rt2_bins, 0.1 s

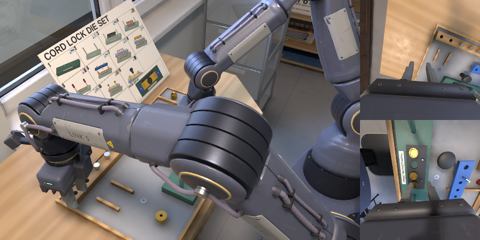R 412 -39 79, 0 0 -100, 100 10 0, 35. L 529 293 161, 0 0 -100, 24 -97 0, 32. Base. Camera 147 561 740, 35 -65 -67, -88 -47 0

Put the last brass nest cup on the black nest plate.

0 143 112 128 128 128 120 172 128 128 128 128 128 128 181 128 128 128
